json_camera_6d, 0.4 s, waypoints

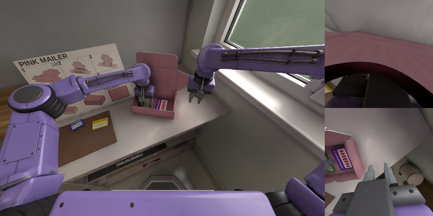R 154 -40 515, 2 55 83, 99 13 -11, 30. L -92 -28 637, 0 60 80, 99 13 -11, 48. Base. Head 0 52. Camera 499, 0 -62 -78
{"right": {"position": [0.154, -0.040, 0.515], "rotation": [0.166, -0.824, 0.542, 0.986, 0.129, -0.106], "gripper": 0.030}, "left": {"position": [-0.092, -0.028, 0.637], "rotation": [0.172, -0.785, 0.595, 0.985, 0.135, -0.107], "gripper": 0.048}, "base": [0.000, 0.000, 0.000], "head": [0.000, 0.901]}

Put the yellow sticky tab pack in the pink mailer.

{"right": {"position": [0.154, -0.040, 0.515], "rotation": [0.166, -0.824, 0.542, 0.986, 0.129, -0.106], "gripper": 0.030}, "left": {"position": [-0.112, -0.078, 0.574], "rotation": [0.177, -0.784, 0.595, 0.984, 0.139, -0.109], "gripper": 0.048}, "base": [0.000, 0.000, 0.001], "head": [0.001, 0.900]}
